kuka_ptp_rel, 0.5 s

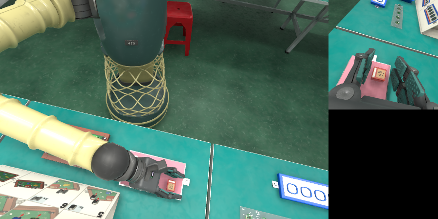R joints 103 31 72 97 112 29 -15, 824 114 855, 25 72 -65, 94 -33 -1, 47. Torso joints 454. Camera 869 31 1429, -48 13 -87, 12 99 8

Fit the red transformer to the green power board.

PTP_REL {A1 -0.54, A2 -0.11, A3 -0.29, A4 -0.07, A5 -0.41, A6 -0.53, A7 -0.04}
